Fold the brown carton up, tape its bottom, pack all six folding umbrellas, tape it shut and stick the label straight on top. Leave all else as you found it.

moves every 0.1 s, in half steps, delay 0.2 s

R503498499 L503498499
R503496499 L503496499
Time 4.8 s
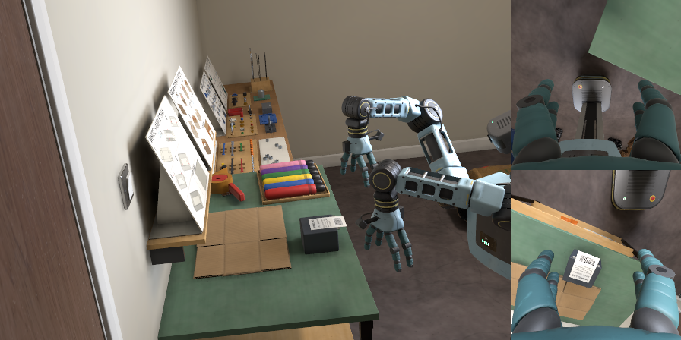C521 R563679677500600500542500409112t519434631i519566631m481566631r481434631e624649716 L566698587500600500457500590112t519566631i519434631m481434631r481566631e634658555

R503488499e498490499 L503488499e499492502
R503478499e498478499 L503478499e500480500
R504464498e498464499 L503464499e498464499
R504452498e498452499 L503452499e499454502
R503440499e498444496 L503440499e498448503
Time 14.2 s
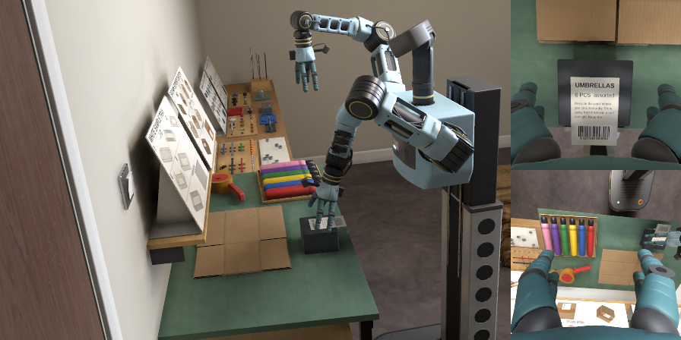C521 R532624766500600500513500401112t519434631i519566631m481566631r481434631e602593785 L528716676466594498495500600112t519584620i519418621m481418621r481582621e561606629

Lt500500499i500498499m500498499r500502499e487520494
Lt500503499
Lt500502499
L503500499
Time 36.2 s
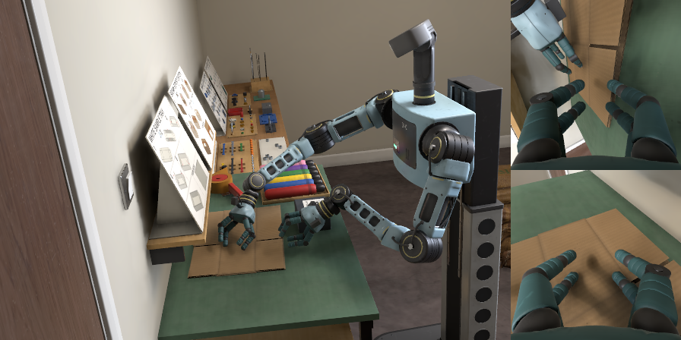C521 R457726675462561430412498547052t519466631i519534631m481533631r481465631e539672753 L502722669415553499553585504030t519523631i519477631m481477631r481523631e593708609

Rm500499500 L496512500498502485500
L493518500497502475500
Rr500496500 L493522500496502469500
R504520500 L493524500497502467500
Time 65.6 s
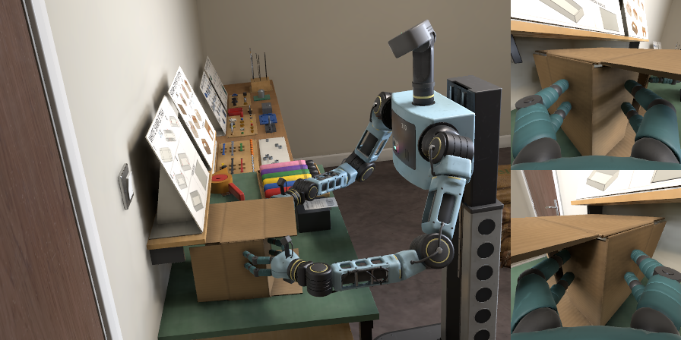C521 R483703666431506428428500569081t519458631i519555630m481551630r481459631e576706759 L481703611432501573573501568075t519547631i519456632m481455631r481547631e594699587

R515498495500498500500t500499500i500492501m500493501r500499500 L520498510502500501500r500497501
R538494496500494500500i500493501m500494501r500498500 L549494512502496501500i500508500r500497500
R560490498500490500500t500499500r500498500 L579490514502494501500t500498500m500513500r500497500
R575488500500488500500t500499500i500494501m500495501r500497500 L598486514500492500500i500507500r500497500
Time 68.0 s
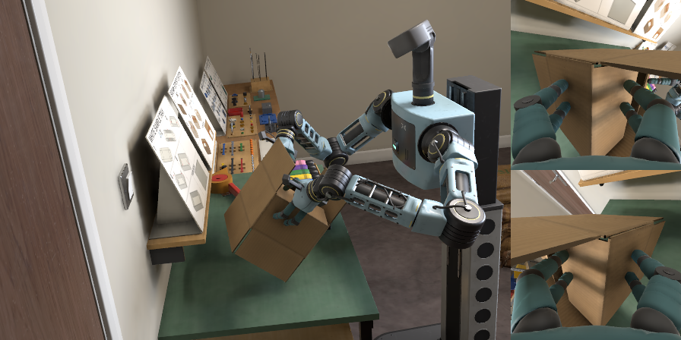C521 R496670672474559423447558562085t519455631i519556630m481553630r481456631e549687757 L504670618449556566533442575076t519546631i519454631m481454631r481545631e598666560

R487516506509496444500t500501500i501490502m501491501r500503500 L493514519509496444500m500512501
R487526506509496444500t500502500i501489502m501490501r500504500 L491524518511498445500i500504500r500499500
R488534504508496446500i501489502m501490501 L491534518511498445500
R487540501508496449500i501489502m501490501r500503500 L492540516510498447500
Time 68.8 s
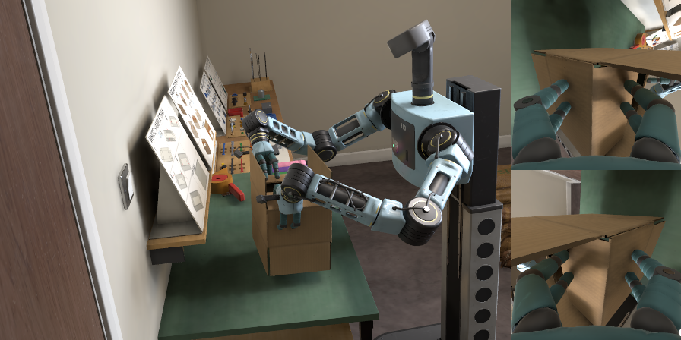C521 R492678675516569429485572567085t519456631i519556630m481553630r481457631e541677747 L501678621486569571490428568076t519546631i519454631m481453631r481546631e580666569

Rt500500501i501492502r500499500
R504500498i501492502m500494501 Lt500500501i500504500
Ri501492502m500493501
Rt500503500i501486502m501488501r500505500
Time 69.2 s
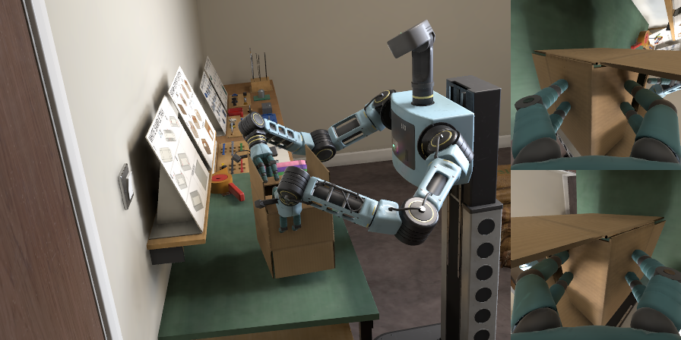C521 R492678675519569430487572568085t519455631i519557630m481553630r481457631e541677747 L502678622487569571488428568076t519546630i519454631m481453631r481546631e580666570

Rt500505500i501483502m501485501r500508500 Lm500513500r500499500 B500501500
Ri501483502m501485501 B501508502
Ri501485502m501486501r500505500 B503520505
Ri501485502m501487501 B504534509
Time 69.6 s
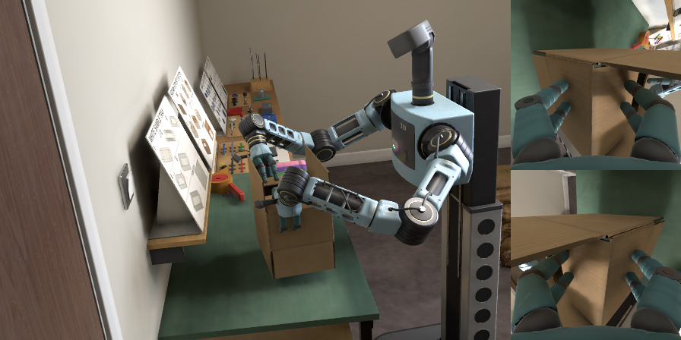C521 R492678675519569430487572568083t519456631i519556630m481552630r481459631e541677746 L502678621487569571488428568076t519547631i519454631m481454631r481546631e580666568

Rt500503500i501487502m501488501r500503500 Li500503500 B505546512
Rt500501500i501489502m501490501r500501500 Lt500499500 B506554514
Ri501490502m501492501r500499500 B507558515
Rt499500500i501491501m501493501 Lt500499499 B507556515
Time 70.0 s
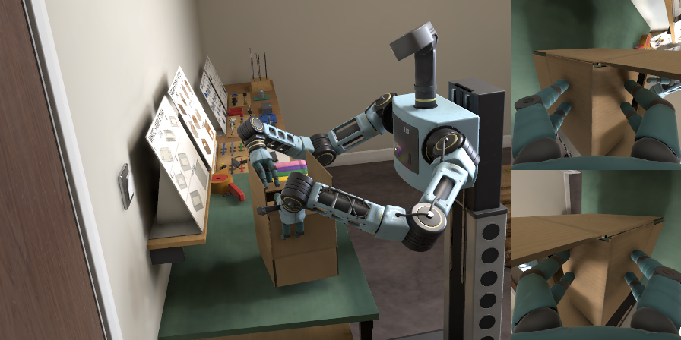C521 R493679652521569431485572567083t519457631i519556630m481552630r481459631e539677725 L504678599485569571486428568076t519547631i519454631m481454631r481546631e584666550

Ri501492501m501494501r500498500 B506550513
Rt500499500i501492501m501494501 B505540511
Ri501492501m501493501 Lt500499500 B504528507
Rt500501500i501490502m501492501r500501500
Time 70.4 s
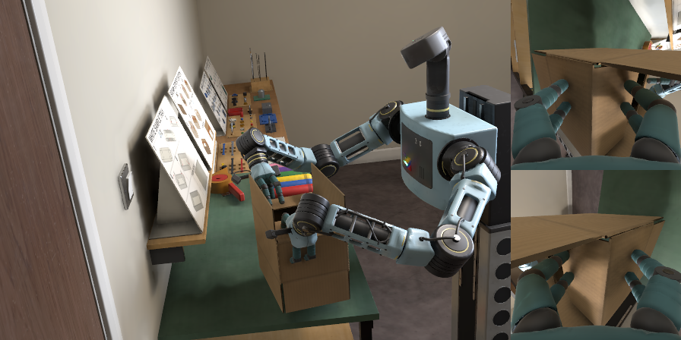C521 R494679627523569432482572567084t518456631i519556630m481552630r481458631e538677701 L507679575482569570484427567076t519546630i519454631m481454631r481546631e589666527

Rt500503500i501488502m501490501r500503500
Ri501487502m501488501r500504500 Lt500499501m500514500
Ri501488502m501489501 Li500502500
Rt500502500i501489502m501490501r500502500
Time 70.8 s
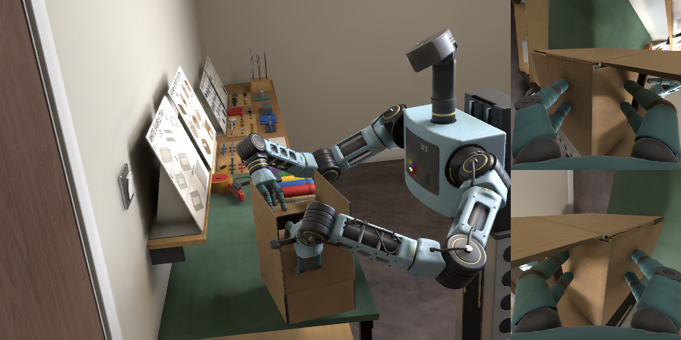C521 R494678622524569432482572567084t518456631i519556630m481552630r481458631e538677698 L508678570482569570483428567076t519546630i519454631m481454631r481546631e590666524

Rt500501500i501490502m501492501r500501500
Ri501491501m501493501r501500500
Rt501500500i501492501r500499500
Ri501492501m501494501
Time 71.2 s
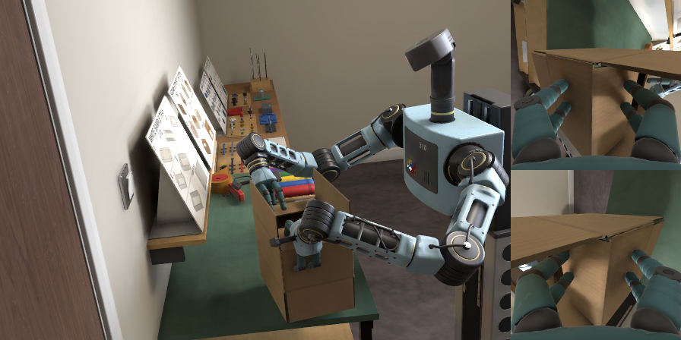C521 R495679622524569432482572567084t518456631i519556630m481552630r481458631e538677698 L508678569482569570483428567076t519546631i519454631m481454631r481546631e590666524

Ri501492502
Ri501492502
Rt499500500i501491502m501493501
Rt499501500i501490502m501491501r501501500
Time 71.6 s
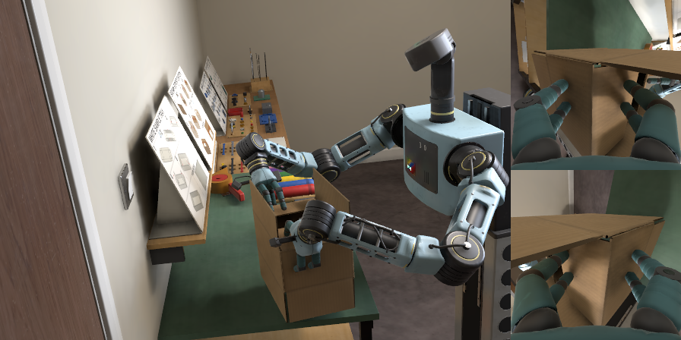C521 R495679622524569432482572567085t519456631i519557630m481553630r481457631e538677698 L508678570482569570483428567076t519546631i519454631m481454631r481546631e590666524

R503500502i501489502m501490501r501502500 L501500513i500502501
R495508527t500502500i501489502m501490501r501502500 L493508538
R486518560i501489501m501491501r501502500 L484518570
R476528587t500501500i501490501m501491501r501502500 L476528598
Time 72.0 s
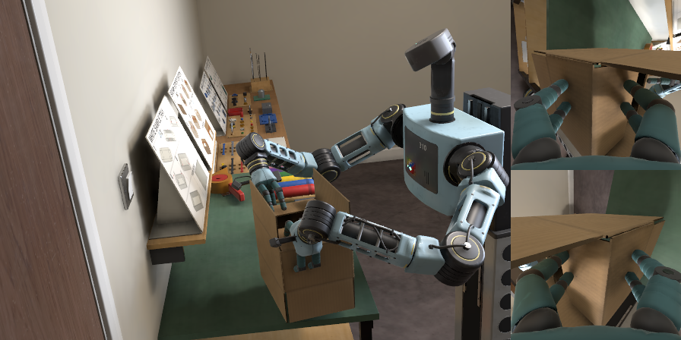C521 R494679623524569432482572567085t518456631i519557630m481553630r481457631e538677698 L508679570482569570483428567076t519546631i519454631m481454631r481546631e590667524

R475532597i501491501m501492501r501501500 L473532608t500500499
R480534577i501491502m501493501r501500501 L478532588
R489532547497500498500t500500501i501492502 L488532556504498500500
R490520524480500494500i501492502m500494501r500499500 L494520517520500506500i500502500
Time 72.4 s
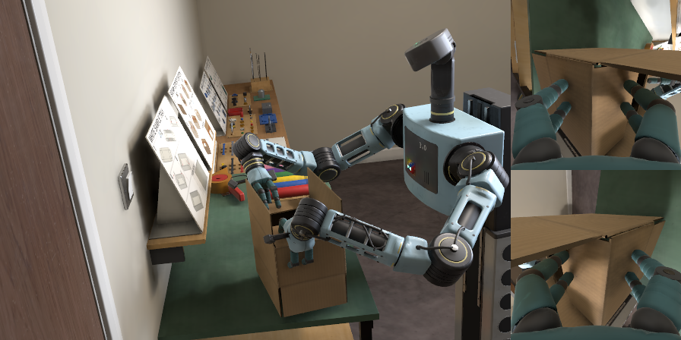C521 R490684638524569432482572566085t518456631i519557630m481553630r481457631e539678706 L504684585482569570483428567076t519546631i519454632m481454631r481546631e584670529

R488506516461502490500t500501500i501491502m500492501r501501500 L495508485539500510500t500500501
R487498518447502486500t500504500i501485502m501487501r501505500 L497498470553500514500
R490496524443502486500t500506500i501484502m501486501r500507500 L503496469557498514500
R492498528447500486500i501485502r500507500 L506498471553498514500r500498500
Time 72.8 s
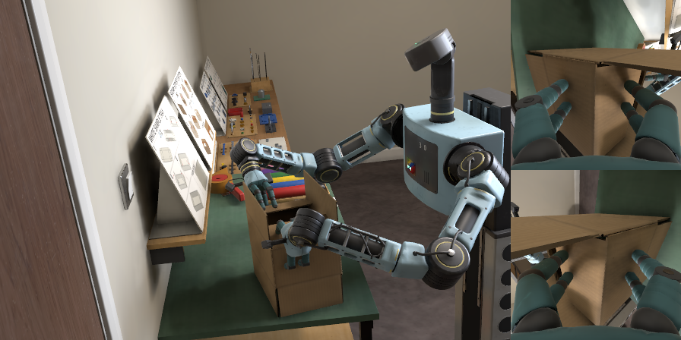C521 R488686641526556422485583554084t518456631i519555630m481551631r481458631e542681708 L502686585480557580486418555076t519547631i519455631m481456631r481547631e587674530

R494498532455500489500t500506500i501487501m501490501r500507500 L510498473546498513500t500499500i500501499m500511500
R493498538468500492500t500505499i500488500m500491500r500505499 L512498465534500510500i500499500m500508500
R491498544480500494500i500492500m500495500 L515498457522500507500m500504500r500500501
R493498538488500497500t500495500i500500499m500504500r500492500 L513500464i500498500m500495500r500501500
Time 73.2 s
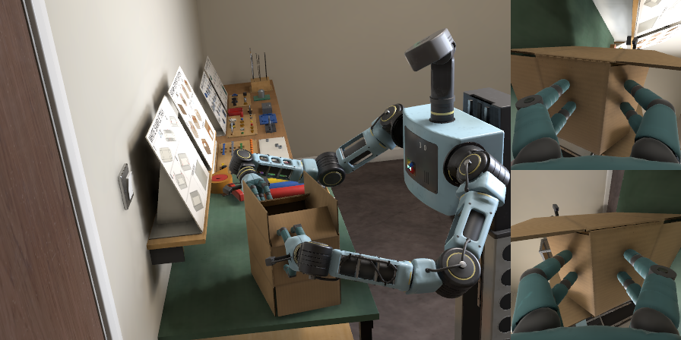C521 R486685646529532410492595531064t518462631i519542632m481539632r481465631e544685708 L503685580476533591492405532074t519546631i519456631m481465631r481545631e592681530

Rt500491500i500506499m500509499r500488500 L508500479504500500500m500490500
Lm500490500
Rm500506500 Lm500493500
Ri500502500
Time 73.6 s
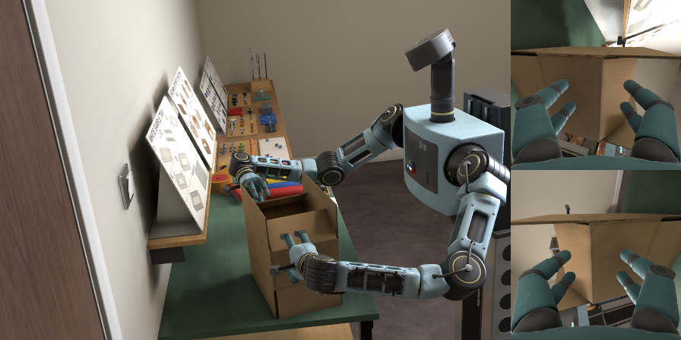C521 R485685651530527408493596526073t518455631i519544631m481544631r481456631e544684709 L504685575476528593493404527076t519546631i519454631m481457631r481546631e594681530

Rm500501500
hold
hold
R502500504
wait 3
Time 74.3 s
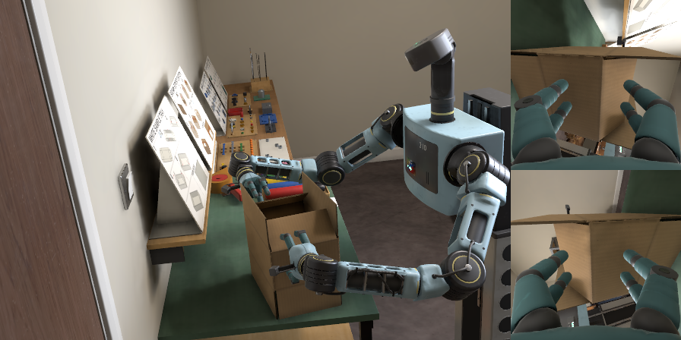C521 R485685651530527408493596526075t518454631i519546631m481546631r481455631e544684709 L504685575476528593493404527076t519546631i519454631m481455631r481546631e594681530

hold
R503454502531506515500t500490500i500510500m500510500r500490500 L514474500488514523500t500495500i500505500m500504500r500495500
R509412501562510529500t500482501i500517501m500517501r500482501 L526450500475526548500
R526378485583514540500i500516501m500517501r500483501e467420545 L539430506464538565500t500495500i500505500m500504500r500495500
R545376466590516545500t500490500i500513500m500512500r500487500e458394540 L545424514460540572500t500495500i500505500m500504500r500495500
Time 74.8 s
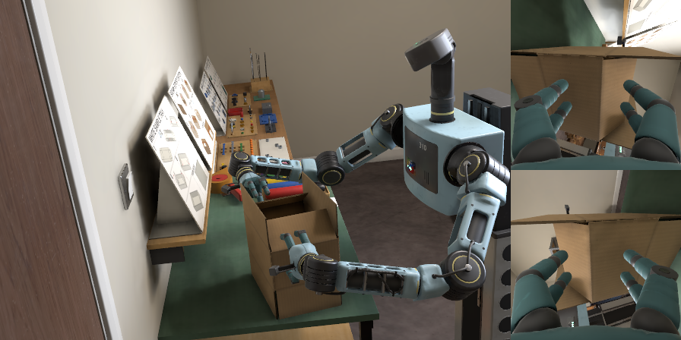C521 R484682651528535410490594533085t518449631i519550631m481550631r481450631e543682711 L505683575477529593499405530071t519543631i519456631m481456631r481544631e593680529

R559388443590516545500t500495499m500506499r500494499e454372521 L546426524459542573500t500495500i500505500m500504500r500495500
R565402425590516545500e451350491 L544430532459542573500t500495500i500505500m500505500r500495500
R563424410588516543500e454328457 L539440539460544572500t500495500i500505500m500505500r500495500
R553444404587516542500e464324418 L536450544462544573500t500495500i500505500m500505500r500495500
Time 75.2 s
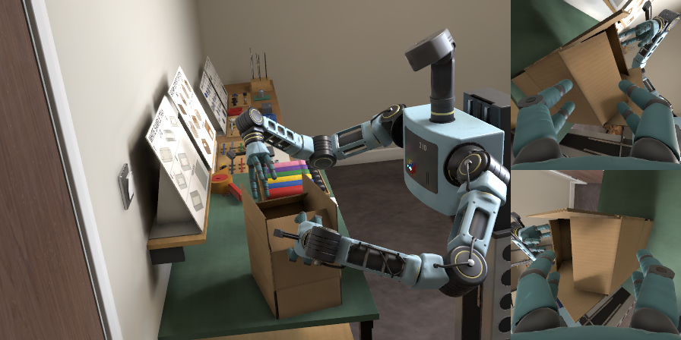C521 R491664646507579439475561576112t518435631i519566631m481565631r481435631e535663716 L512671578483542589544422545060t519537631i519461631m481461631r481539631e593675526

R529476400575514538500e480344396 L531466545462544573500t500495500i500505500m500505500r500495500
R499504403561512531500e494384381 L524480545462542573500t500495500i500505500m500505500r500495500
R461538419537508521500e500438394 L511502542460542572500t500495500i500505500m500505500r500495500
R436554441e501480416 L500516538462540568500t500495500i500505500m500505500r500495500
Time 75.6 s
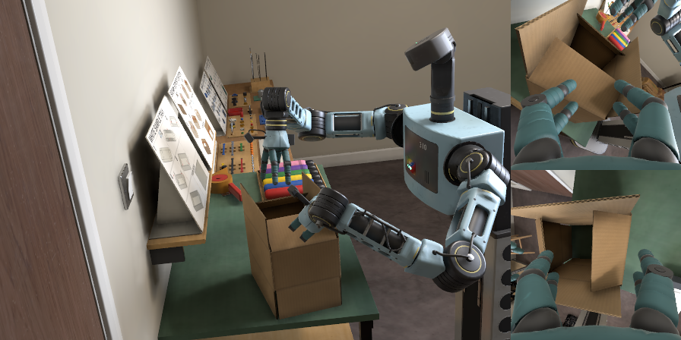C521 R498656631483597483474513596112t518434631i519567631m481566631r481434631e531637701 L518664584484556582580460544048t519531631i519467631m481466631r481533631e591673526

R443548467 L496518526472528549500t500495500i500505500m500506500r500495500
R466530486 L497512517486516527500t500495500i500505500m500506500r500495500
Lt500495500i500505500m500506500r500495500
Lt500495500i500505500m500506500r500495500
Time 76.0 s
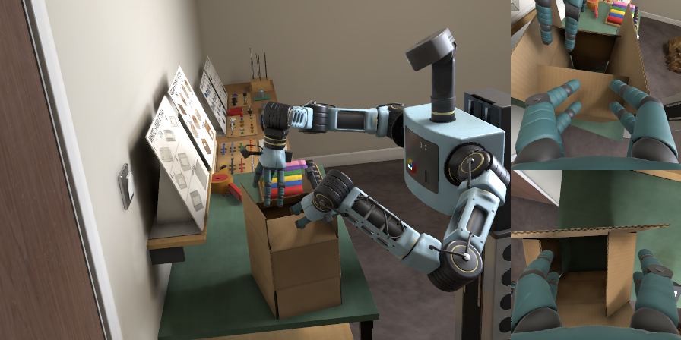C521 R489663621477597495477499597112t518434631i519567631m481566631r481434631e531634690 L517666589478564573595498530037t519525631i519472631m481472631r481528631e590673527

Lt500495500i500505500m500506500r500495500
Lt500495500i500505500m500506500r500495500
Lt500495500i500505500m500506500r500495500
Lt500495500i500505500m500506500r500495500
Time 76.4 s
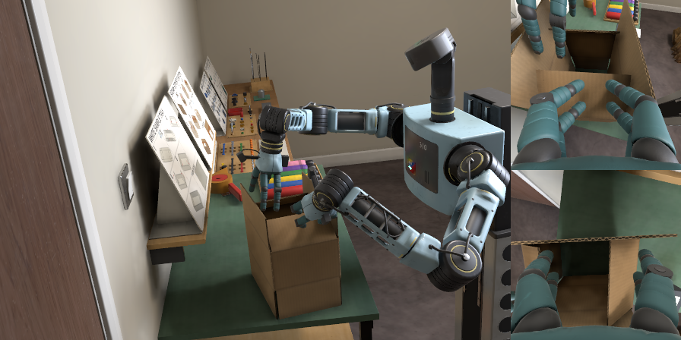C521 R488664621476597494476500597112t518434631i519567631m481566631r481434631e531635690 L518667590478564573596500528025t519519631i519478631m481479631r481522631e590673527

L503498502t500495500i500505500m500506500r500495500
Lt500495500i500505500m500506500r500495500
Lt500494500i500505500m500506500r500495500
Lt500494500i500505500m500506500r500495500
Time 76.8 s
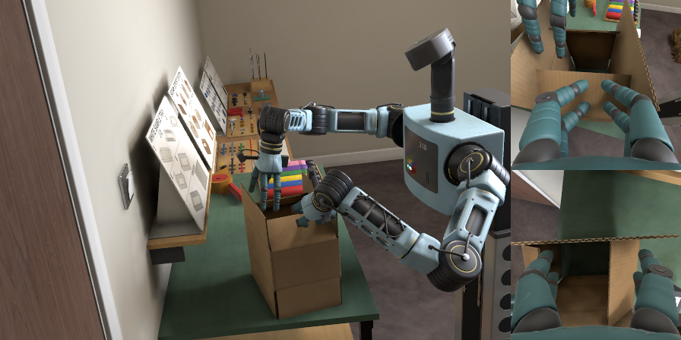C521 R488664621476597494476500597112t518434631i519567631m481566631r481434631e531635690 L518667590478564573596500528012t519512631i519484631m481486631r481516631e590673527

Lt500494500i500505500m500506500r500495500
Li500505500m500506500r500495500
R503504499 L501504506i500505500r500495500
R504512490500502500500 L499512509i500505500r500495500
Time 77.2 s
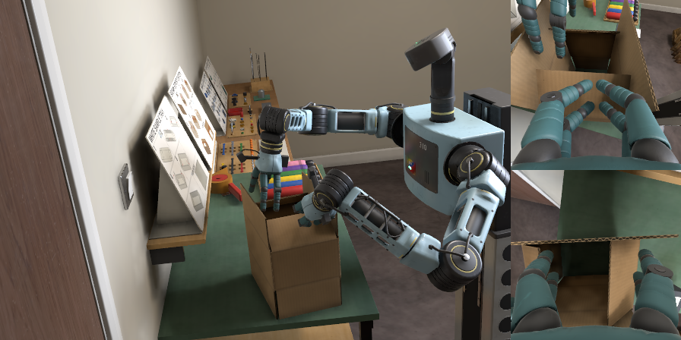C521 R488664621476597494476500597112t518434631i519567631m481566631r481434631e531635690 L518667590478564573596500528000t519505631i519490631m481493632r481510631e590673527

R505520484 L496522514t500498499i500502499m500503499r500498499
R506526480 L495526516t500492496i500510495m500511494r500490495
R504524482500502500500 L497526517t500496498i500505497m500507497r500495497
R504520486 L497520517i500506498r500495498
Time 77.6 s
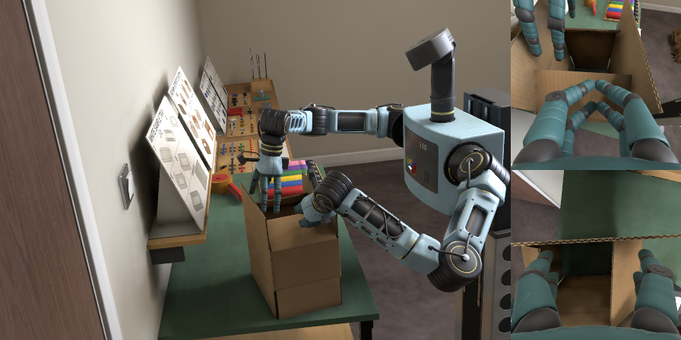C521 R488667619476597495477500597112t518434631i519567631m481566631r481434631e531636689 L517669591478564573596500528000t519505631i519492632m481494632r481508631e590674528

R504514490 L498518518t500497499
R504512493 L498516518
R505514492 L497518520i500505497r500496498
R506522487r500494498 L496522521m500505497
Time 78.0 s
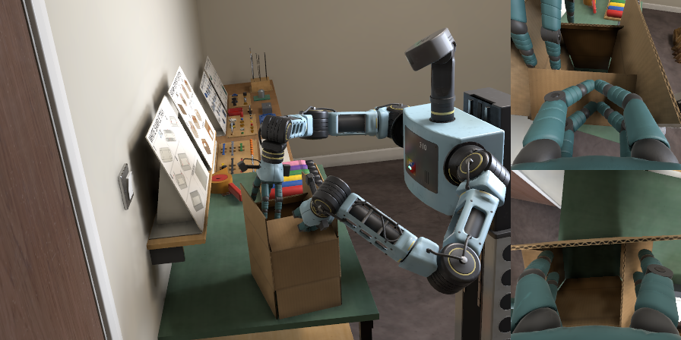C521 R489670616476597495478500598112t518434631i519567631m481566631r481438632e531637687 L516672593478564573596500528000t519505631i519492631m481495631r481508631e590676529

R507528485r500489497 L496522521
R507532485m500499501r500483495 L497524520t500497498i500505498m500504498
R506534487r500480493 L498520515r500496499
R505538492m500498501r500492496
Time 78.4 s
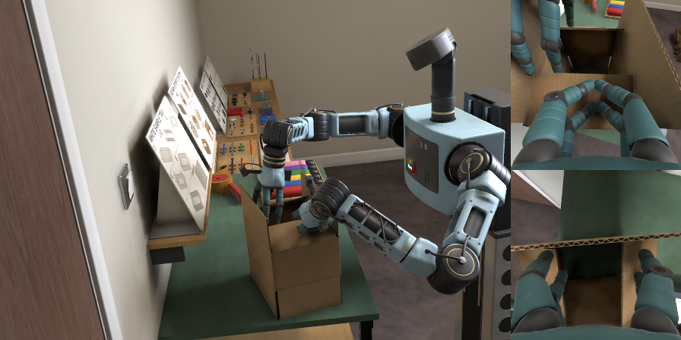C521 R489673614476597496478499598112t518434631i519567631m481567630r481445635e531639685 L516675595478565573596500528000t519504631i519492631m481496630r481508630e589677530

R505532496m500497502r500500499 L504484505494502499500t500498499i500504498m500504499r500496499
Rm500496501r500503501 L509444501480502494500
Rm500495502 L514408497469500490500m500504498r500497498
Rr500503502 L518384494461500490500
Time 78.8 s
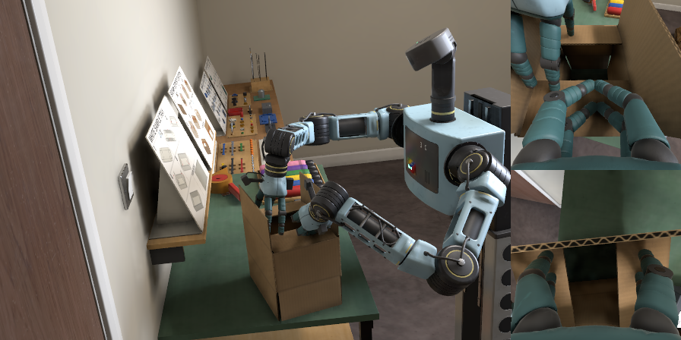C521 R490679612476597495478499597112t518434631i519567631m481569630r481431630e531642685 L516674596480567571596500528000t519504631i519492631m481495631r481508631e587676530

Rm500495502r500504502 L525382494460500489500
Rm500494502 L534390498461500490500m500503498e446390511
Rr500505502e501498503 L555416506470500491500t500498499e480396490
Rm500494502 L583450514480500494500e517428468
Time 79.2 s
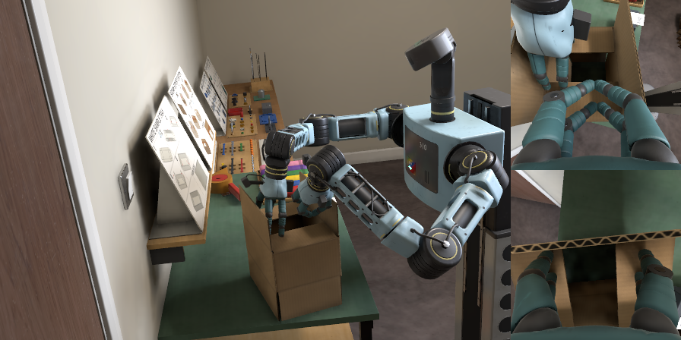C521 R490679613476597495478500597112t518434631i519567631m481568630r481431630e531642685 L519656595484582555596500528000t519504631i519492631m481496630r481509630e577660532

Rm500494502r500506502 L585478515e530462467
Rm500494502 L562494510
Rr500506502 L529500506501500498500
Rm500494502 Lt500498499
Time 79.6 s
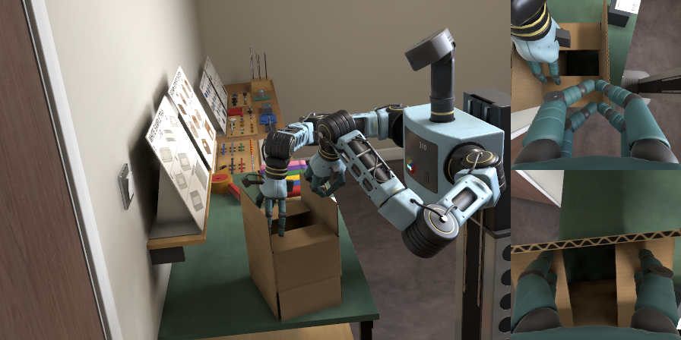C521 R490679613476597495478500597112t518434631i519567631m481567631r481433631e531641685 L530650596485587547596501528000t519505631i519492631m481495630r481508630e579651527

Rr500505502 Lr500497499
hold
L502502504
L505514510500496500500
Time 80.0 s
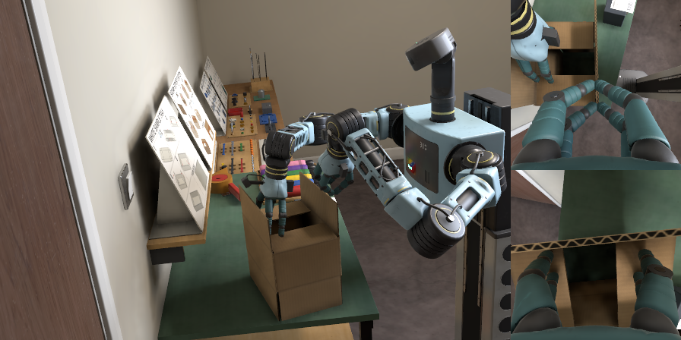C521 R490679612477597495478500598112t518434631i519567631m481566631r481434631e531641685 L532650597486587548596500528000t519505630i519492630m481495630r481508630e580651527

L507528516500490500500
Rm500495503r500505502 L508532514
L504528509500494500500
L498516503
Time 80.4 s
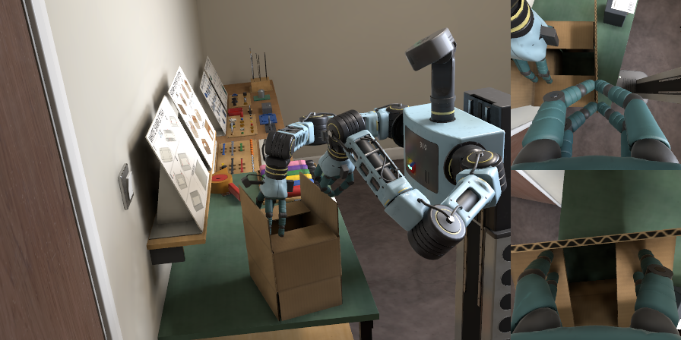C521 R490679612477597495478500597112t518434631i519567631m481566631r481434631e531641685 L533653598484587547595500531000t519505630i519492630m481495630r481509630e581652527

L491508499
L482504496
L469504493i500503499
Rm500495501 L455508489
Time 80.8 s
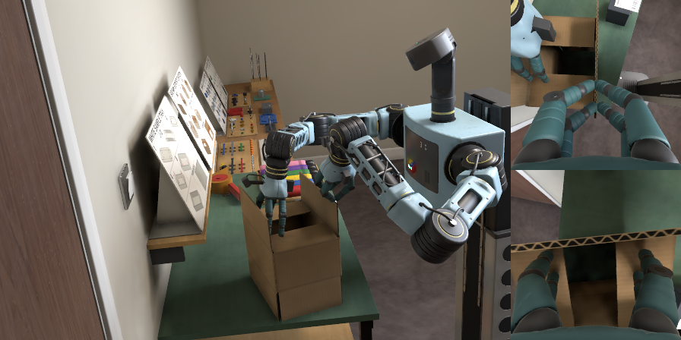C521 R490679612476597495478500598112t518434631i519567631m481566632r481434631e531641685 L532656598484587547595500532000t519505630i519492630m481496630r481509630e581653526

L447514486r500498499
L460514489
L475510494m500500499r500498499
Rm500497500 Lm500499500
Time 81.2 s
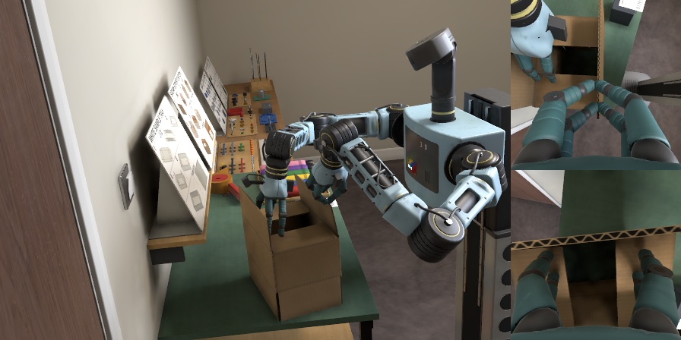C521 R490679613476597495478500598112t518434631i519567631m481565632r481435631e531641685 L525657596484587547595500532000t519505630i519492631m481498629r481509630e579654528

Lr500499499
Rm500498500r500503501
Rm500498501
L489510498r500498500
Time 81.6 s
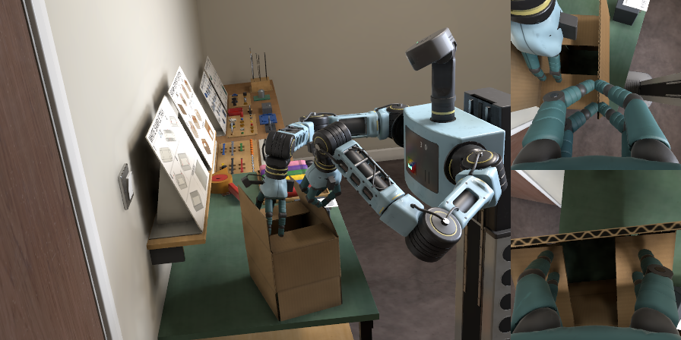C521 R490679613476597495478500598112t518434631i519567631m481565631r481435632e531641685 L523657596484587547595500532000t519505630i519492631m481497629r481510629e579654528

Rm500498501 L472522492
Rm500499501r500502501 L458538488r500497500
L450550485
R498484511 L454556487
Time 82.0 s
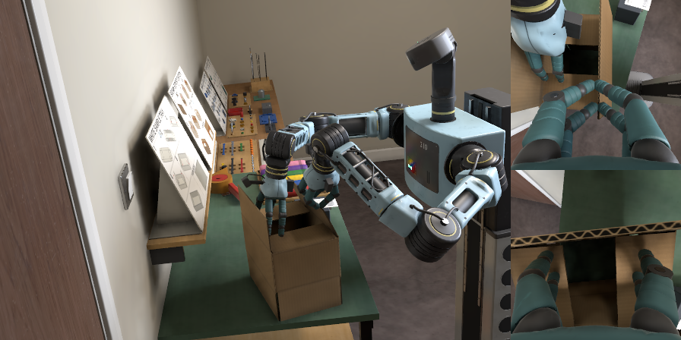C521 R490679613476597495478500598112t518434631i519567631m481565631r481435632e531641685 L520660595484587547595500532000t519505630i519492631m481496629r481511629e578655529

R494448525r500501500 L463558491m500502499
R502422542500496500500 L473558495m500504499r500496500
R524414555497488501500m500501499r500499499 L482558498
R555436563500478500500m500502499r500498499 L488554500m500506498r500496500
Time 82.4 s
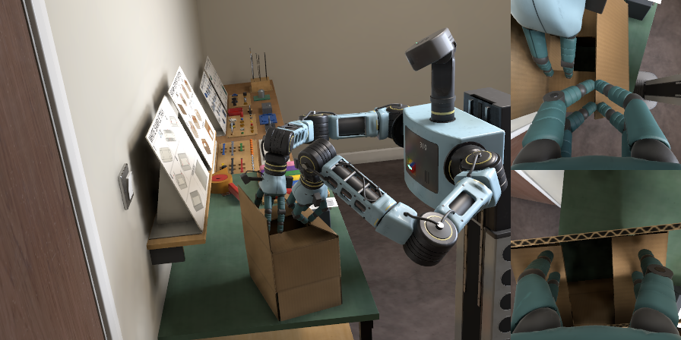C521 R489673615476597495478500597112t518434631i519567631m481564632r481436632e531638687 L513668592484587547595500532000t519505630i519492631m481493630r481509629e578658530

R582468565500470500500 L494546501
R592502560501468498500 L496534502t500499499
R586530551501472498500e504522576
R564552538502480497500e505528560
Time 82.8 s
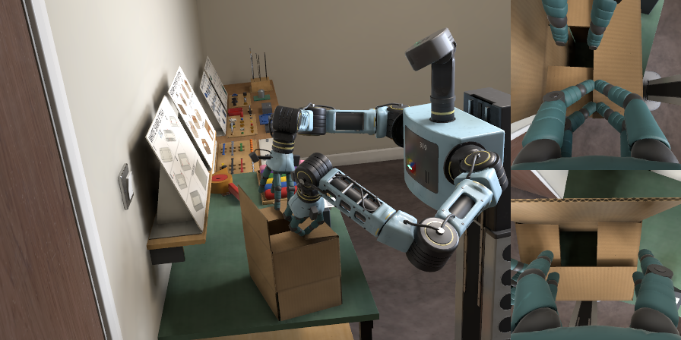C521 R500666625476597490464500593112t518434631i519567631m481565631r481435631e531638700 L511675592484587547595500532000t519505630i519492631m481494630r481507629e579661530

R538568522 Lt500498499
R518564509 L494482501
R508544503501498498500 L483444497
R503520502 L472408492
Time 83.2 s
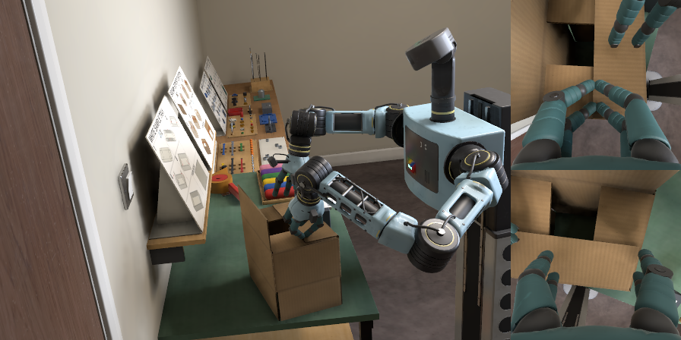C521 R508675629478597489456500590112t518434631i519567631m481566631r481435631e531643708 L511676592484587547595500532000t519505630i519492631m481494630r481507630e579661530

L468386492
L457384490
R501504503498500499500 L443394486
Rm500499501r500499500 L421422479m500504499
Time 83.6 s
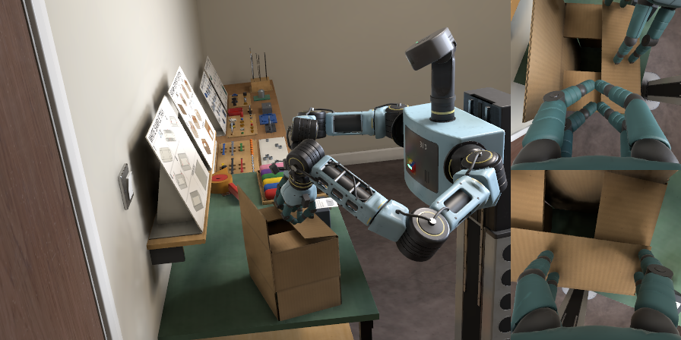C521 R508677629478597490456499590112t518434631i519567631m481567631r481434631e531644708 L506660590484587547595500532000t519505630i519492631m481495630r481508630e572653535

L401454474
L410484474i500504499
Rm500498501 L440498483i500504498m500504498
hold
